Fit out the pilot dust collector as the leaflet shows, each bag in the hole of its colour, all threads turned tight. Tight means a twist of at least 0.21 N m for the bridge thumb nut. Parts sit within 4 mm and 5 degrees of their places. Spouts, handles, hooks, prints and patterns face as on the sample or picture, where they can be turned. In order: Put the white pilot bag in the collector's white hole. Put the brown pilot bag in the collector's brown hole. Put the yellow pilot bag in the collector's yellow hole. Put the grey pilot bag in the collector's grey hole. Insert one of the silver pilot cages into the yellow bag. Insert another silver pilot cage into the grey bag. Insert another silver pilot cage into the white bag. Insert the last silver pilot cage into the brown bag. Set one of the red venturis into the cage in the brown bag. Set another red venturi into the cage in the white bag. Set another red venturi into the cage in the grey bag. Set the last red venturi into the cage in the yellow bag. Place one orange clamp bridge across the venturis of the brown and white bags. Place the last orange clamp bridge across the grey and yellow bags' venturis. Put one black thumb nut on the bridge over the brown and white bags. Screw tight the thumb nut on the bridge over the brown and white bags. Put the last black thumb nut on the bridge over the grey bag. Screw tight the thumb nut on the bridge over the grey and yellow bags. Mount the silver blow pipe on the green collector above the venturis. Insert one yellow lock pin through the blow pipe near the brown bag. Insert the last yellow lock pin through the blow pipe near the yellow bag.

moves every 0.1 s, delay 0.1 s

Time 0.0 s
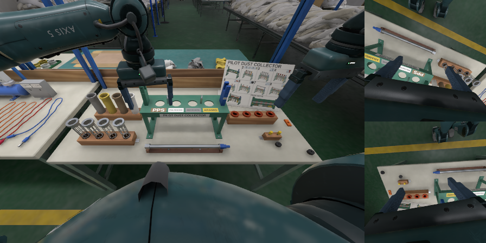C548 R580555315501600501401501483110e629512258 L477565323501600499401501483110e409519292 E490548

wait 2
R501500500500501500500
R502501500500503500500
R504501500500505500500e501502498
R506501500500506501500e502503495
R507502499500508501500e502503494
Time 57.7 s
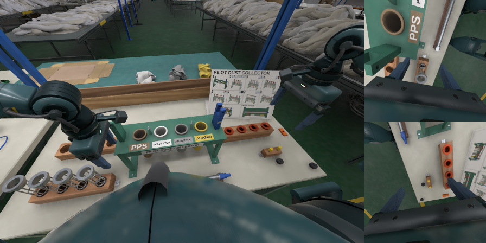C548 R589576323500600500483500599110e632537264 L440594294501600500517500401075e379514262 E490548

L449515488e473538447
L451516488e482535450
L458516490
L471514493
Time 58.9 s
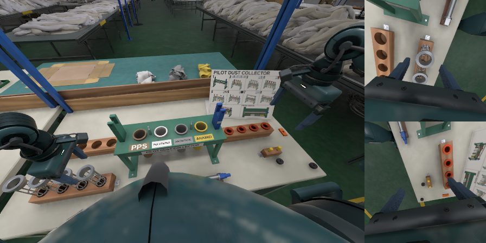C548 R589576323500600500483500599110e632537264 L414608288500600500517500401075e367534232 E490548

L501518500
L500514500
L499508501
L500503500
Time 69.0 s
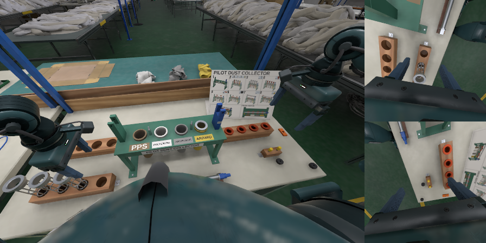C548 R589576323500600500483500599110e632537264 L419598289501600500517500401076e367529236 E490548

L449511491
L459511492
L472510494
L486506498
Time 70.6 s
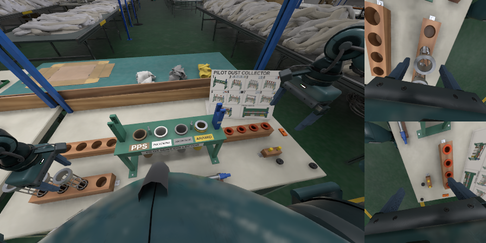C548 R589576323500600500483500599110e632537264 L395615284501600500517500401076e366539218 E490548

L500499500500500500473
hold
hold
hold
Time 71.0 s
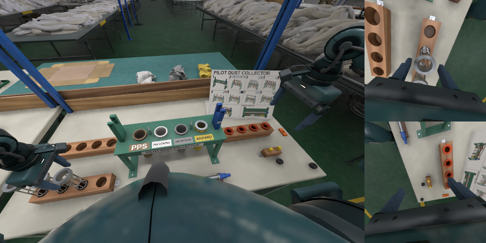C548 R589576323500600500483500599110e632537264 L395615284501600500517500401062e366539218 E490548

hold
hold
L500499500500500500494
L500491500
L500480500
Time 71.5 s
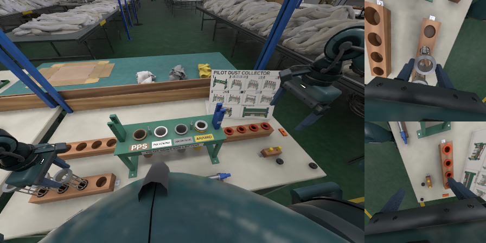C548 R589576323500600500483500599110e632537264 L395614284501600500517500401054e367539218 E490548

L500467501
L502458501
L508452502
L515450504
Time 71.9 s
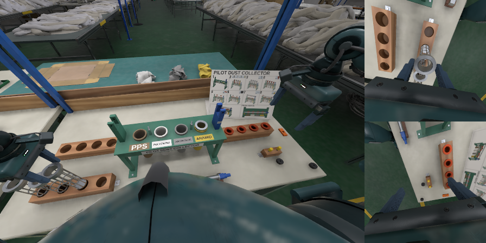C548 R589576323500600500483500599110e632537264 L396600285501600500517500401054e367539216 E490548

L525452508
L533457510
L539461510
L541464509
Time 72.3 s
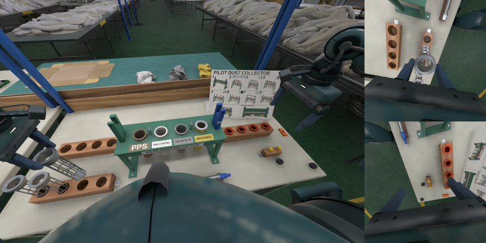C548 R589576323500600500483500599110e632537264 L407580288500600500517500401054e366534224 E490548

L543465508
L544467508e511469538
L546473512e516466540
L548480517e521467544
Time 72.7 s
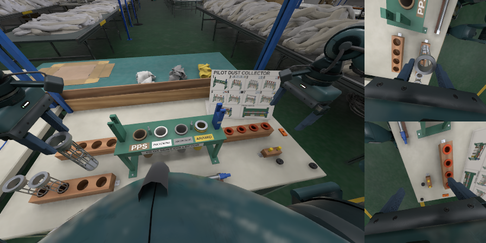C548 R589576323500600500483500599110e632537264 L425566292500600499517499401054e369523240 E490548

L549486521e526471546
L550490523e530475546
L550492525e535479545
L549494526e537482542
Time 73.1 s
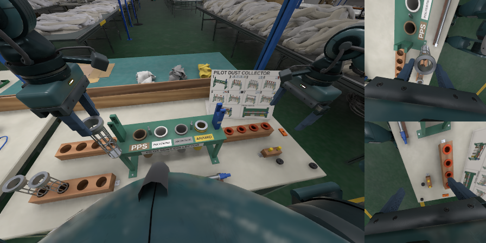C548 R589576323500600500483500599110e632537264 L446560300500600499517499401054e380510259 E490548

L549495527e540485539
L549495527e542488536
L549496526e544492533
L549496527e546494530
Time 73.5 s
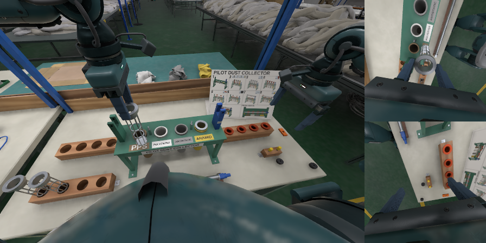C548 R589576323500600500483500599110e632537264 L467558312500600499517499401054e397503276 E490548

L548497527e547496526
L548498528e548499523
L546500527e548502520
L543501525e546504517
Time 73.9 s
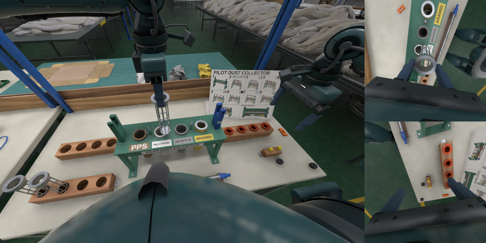C548 R589576323500600500483500599110e632537264 L488557323500600499517499401054e418501288 E490548

L532502519e535505511
L521503513e523505507
L509503507e510503503
L502501503
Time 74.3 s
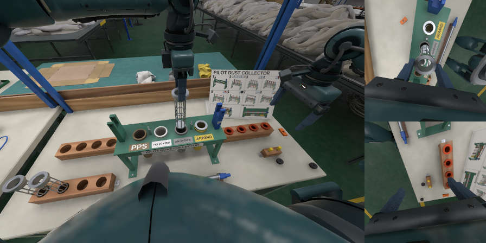C548 R589576323500600500483500599110e632537264 L500559330500600499517499401054e434503294 E490548

hold
hold
hold
L500506500
L499513500
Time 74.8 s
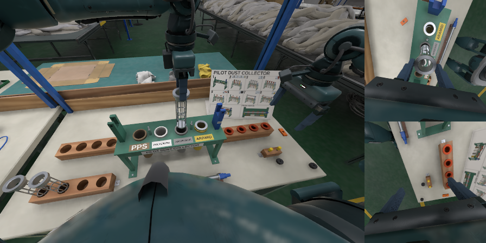C548 R589576323500600500483500599110e632537264 L500559330501600499517499401054e435503294 E490548

L499518500
L500520500
L500526500
L500531501
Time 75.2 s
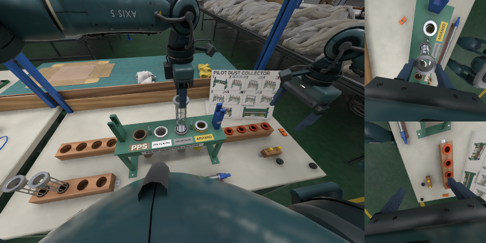C548 R589576323500600500483500599110e632537264 L500567330500600499517499401054e434507295 E490548

L500540500
L500547500
L500551500
L500548500
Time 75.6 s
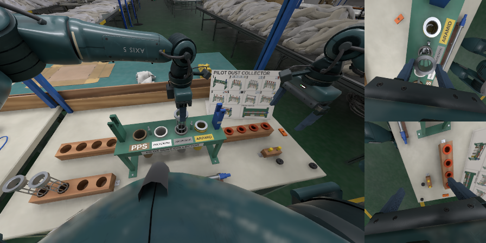C548 R589576323500600500483500599110e632537264 L500585330500600499517499401054e434514298 E490548

L500539500e504517505
L500528500e504511503
L500520500
L500516500
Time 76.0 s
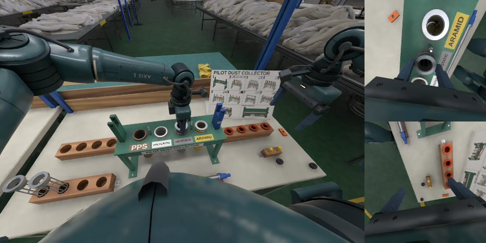C548 R589576323500600500483500599110e632537264 L500601330501600499517499401054e435522301 E490548

L500508500
L500501500
hold
hold
L500500500
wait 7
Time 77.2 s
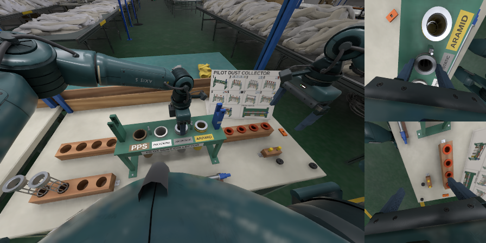C548 R589576323500600500483500599110e632537264 L500603330501600499517499401054e435524301 E490548

L500500500500500500516
hold
hold
hold
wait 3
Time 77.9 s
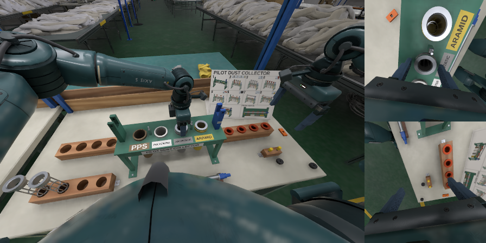C548 R589576323500600500483500599110e632537264 L500603330501600499517499401070e435524301 E490548

L500495500
L500488500500500500506
L495484496
L488485490
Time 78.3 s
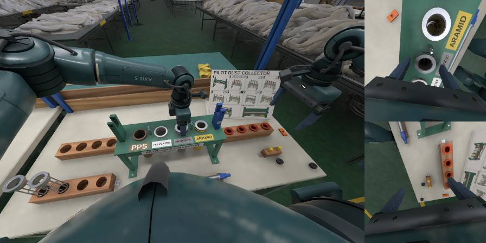C548 R589576323500600500483500599110e632537264 L500601330501600499517499401076e435523301 E490548

L476486482
L466485475
L459485470
L456486468
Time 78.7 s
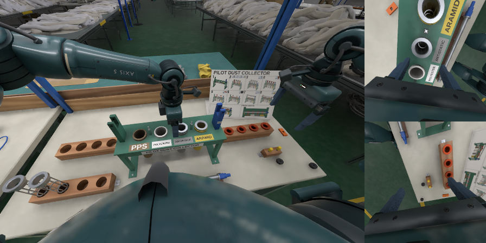C548 R589576323500600500483500599110e632537264 L491595323501600500517499401076e424517297 E490548

L455488468
L455489467e455489471
L454490467e456491467
L454492468e456495463
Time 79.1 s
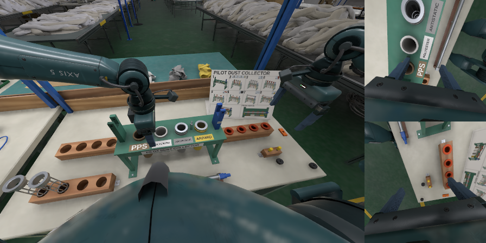C548 R589576323500600500483500599110e632537264 L473589310501600500517500401076e404512287 E490548

L452496470e456502459
L450501474e456509455
L448506480e459515453
L446510486e463520451
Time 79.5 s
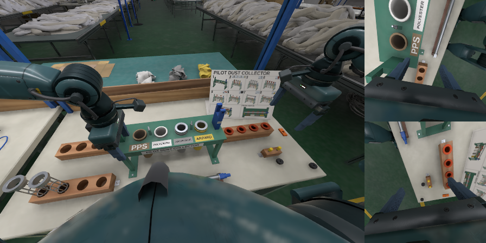C548 R589576323500600500483500599110e632537264 L453587297501600500517500401076e385512269 E490548

L445512489e467524448
L445512490e473526447
L445512490e478526445
L445511490
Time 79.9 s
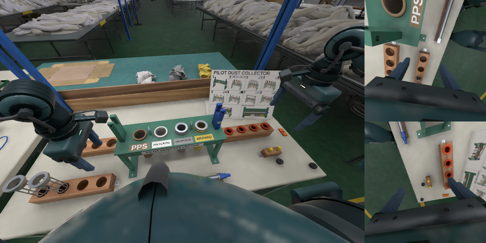C548 R589576323500600500483500599110e632537264 L430591292501600500517499401076e371522247 E490548

L446510490
L445511490
L445511489
L444511489
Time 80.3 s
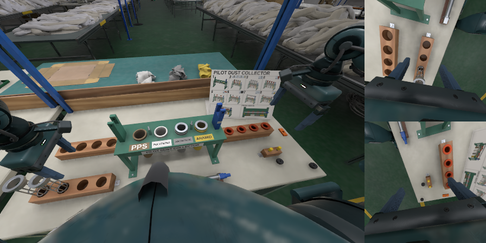C548 R589576323500600500483500599110e632537264 L407596288501600500517500401076e366534225 E490548

L445511490
L449512491
L458512492
L470511494
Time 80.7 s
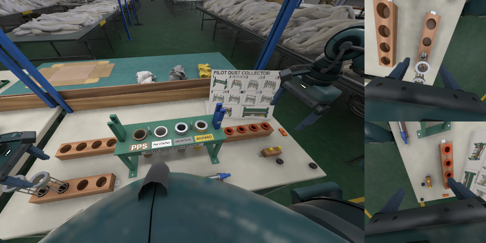C548 R589576323500600500483500599110e632537264 L385601283501600500517500401076e368542210 E490548

L483507497
hold
L499500501500500500500
hold
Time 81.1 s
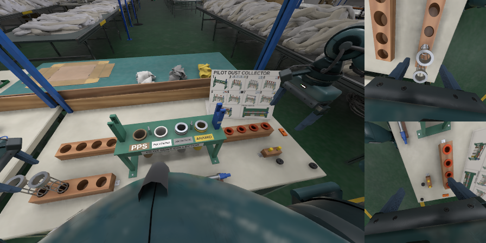C548 R589576323500600500483500599110e632537264 L376604282501600500517500401076e368544207 E490548

hold
L501505500
L501511500
L500516500
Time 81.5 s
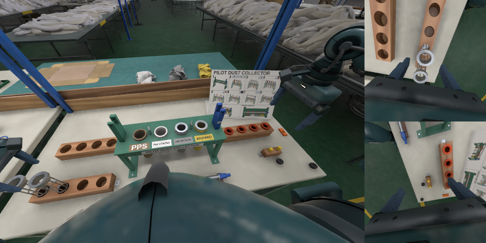C548 R589576323500600500483500599110e632537264 L376605282501600500517500401076e368543208 E490548

L500519500
L500519500
L500516500
L500510500
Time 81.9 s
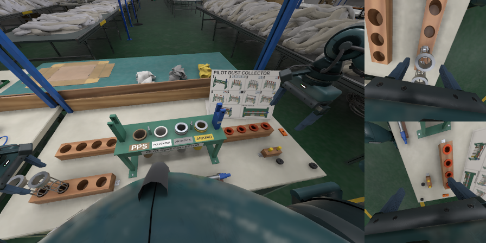C548 R589576323500600500483500599110e632537264 L376612282501600500517500401076e368543209 E490548

L500505500
hold
L500500500500500500473
hold
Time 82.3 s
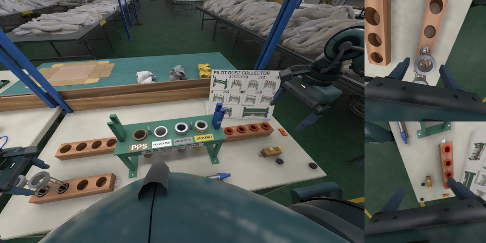C548 R589576323500600500483500599110e632537264 L376615282501600500517500401076e368542209 E490548

hold
hold
hold
hold
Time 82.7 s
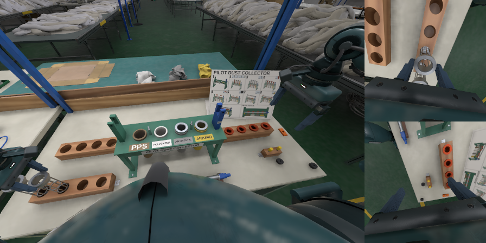C548 R589576323500600500483500599110e632537264 L376615282501600500517500401054e368542209 E490548

L500499500500500500494
L500493500
L500484501
L500475501
L500468500
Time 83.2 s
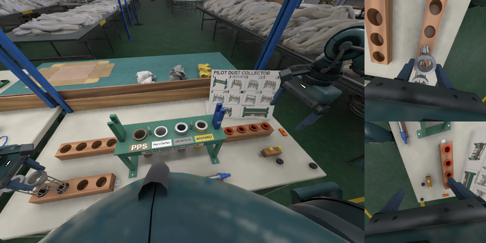C548 R589576323500600500483500599110e632537264 L376611282501600500517500401054e368543209 E490548

L504468501
L511474503
L522475507
L532472511
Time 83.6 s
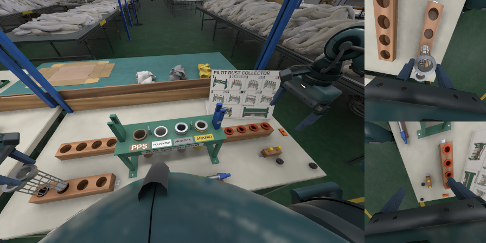C548 R589576323500600500483500599110e632537264 L379598283501600500517500401054e368542208 E490548

L540468513
L544467514
L545468514
L545468515
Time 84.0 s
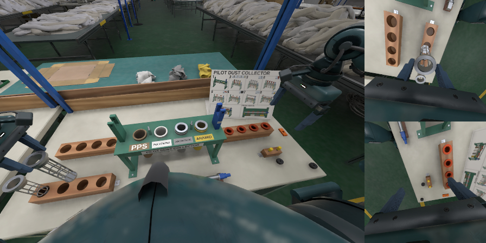C548 R589576323500600500483500599110e632537264 L396585288501600499517499401054e367537218 E490548

L545468514e503473538
L545468515
L545468515
L546469515
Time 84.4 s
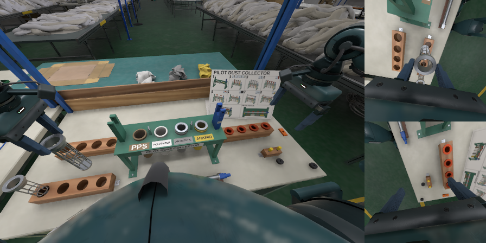C548 R589576323500600500483500599110e632537264 L415572294501600499517499401054e368526234 E490548

L546469515
L546470516e523467539
L546470516
L546470516
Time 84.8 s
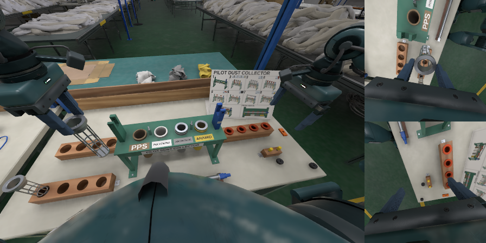C548 R589576323500600500483500599110e632537264 L435559301501600499517499401054e375513252 E490548

L546472518
L546474519
L547478522e540477531
L547483526e543480530
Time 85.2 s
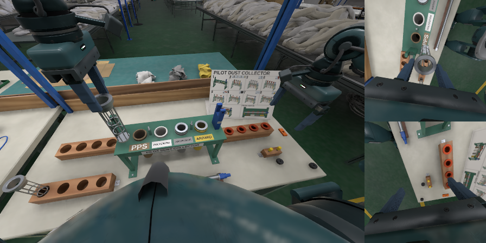C548 R589576323500600500483500599110e632537264 L455548308501600499517499401054e389502267 E490548

L545492530e544488530
L543501533e543497530
L535515531e535505526
L525528524e524511521
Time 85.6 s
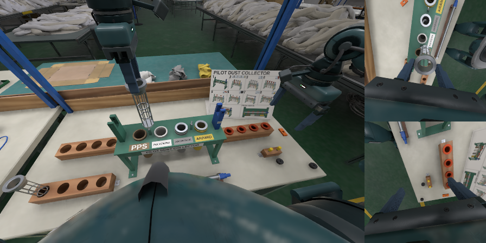C548 R589576323500600500483500599110e632537264 L473545321501600499517499401054e408497280 E490548

L513533514e512513515
L505529507
L501518502
L499507500
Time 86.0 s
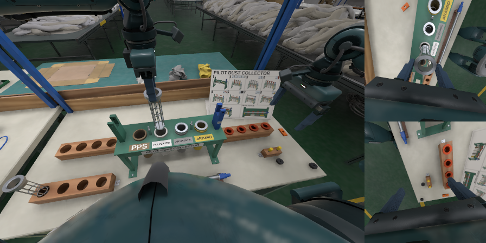C548 R589576323500600500483500599110e632537264 L479558327501600499517499401054e415501287 E490548

hold
hold
L500500500
L500505500
L500511500
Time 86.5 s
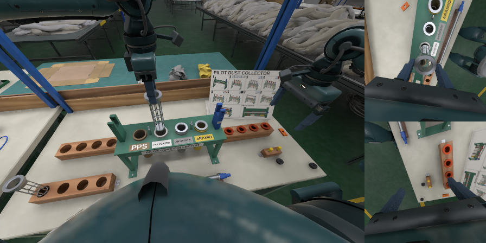C548 R589576323500600500483500599110e632537264 L479559327501600499517499401054e415502287 E490548

L499515500
L499517499
L500519500
L500522500
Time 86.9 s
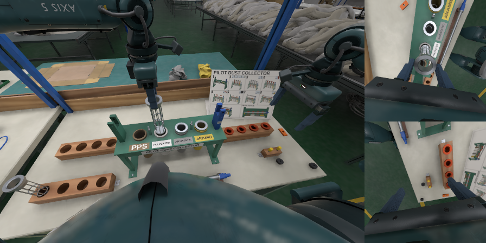C548 R589576323500600500483500599110e632537264 L479565327501600499517499401054e414505288 E490548

L500529500
L500537500
L500543500e502517508
L500544500e504516508
